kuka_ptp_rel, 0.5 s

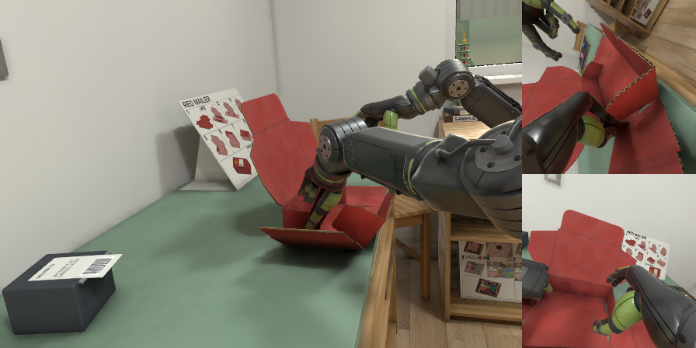R joints 2 16 -24 132 -12 -74 54, 452 -129 928, 42 25 -87, 89 -31 33, 77, tips 15 1 125, 24 92 126, 6 93 125, -10 40 66, -22 39 59. L joints 42 29 -59 91 -126 47 129, 529 42 823, 50 3 -87, -3 100 1, 0, tips 14 -38 124, 24 -49 125, 7 -51 124, -10 -43 56, -22 -42 50. Torso joints 451. Base. Camera 327 802 1132, 35 -90 -25, -94 -34 -10

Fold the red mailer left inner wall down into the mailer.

R: PTP_REL {A1 -9.36, A2 -2.56, A3 -0.69, A4 2.02, A5 -11.85, A6 3.38, A7 8.87}
R: GRIP(77.1)
L: PTP_REL {A1 0.06, A2 -0.03, A3 0.01, A4 -0.04, A5 0.05, A6 0.05, A7 -0.02}
L: GRIP(0.3)
